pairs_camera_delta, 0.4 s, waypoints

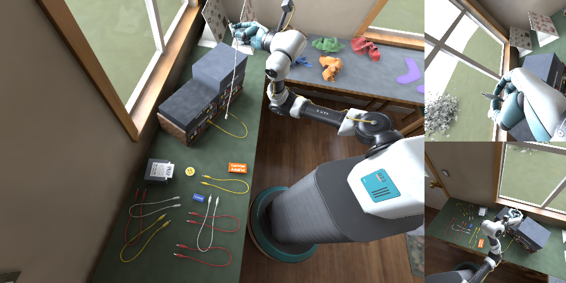R 63 -388 681, -98 -10 18, 19 -71 68, 1, tips 17 35 106, 19 57 109, 7 45 64, -10 43 56, -22 42 51. Base. Camera 1054, 3 -48 -88

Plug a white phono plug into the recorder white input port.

position x=+0 y=+0 z=+0 grip=-1 thumb thumb_x=+1 thumb_y=+4 thumb_z=-2 index index_x=+0 index_y=-4 index_z=-3 middle middle_x=+0 middle_y=+0 middle_z=+0 ring ring_x=+0 ring_y=+0 ring_z=+0 little little_x=+1 little_y=-1 little_z=+0 | base forward=+0 left=+0 turn_left=+0.0
